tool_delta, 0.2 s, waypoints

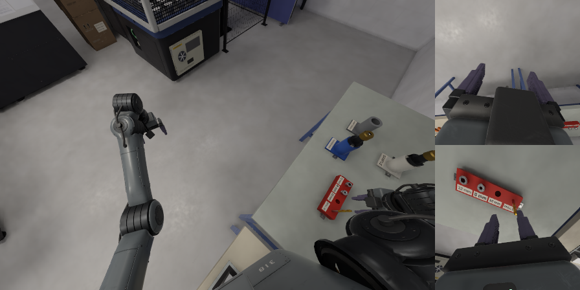R 565 627 32, 0 100 0, -16 0 -99, 40. L -292 580 324, 0 100 0, 89 0 45, 94. Camera 801, 0 90 43, 100 0 0

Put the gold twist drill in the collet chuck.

R495515505500500489500 L500500500
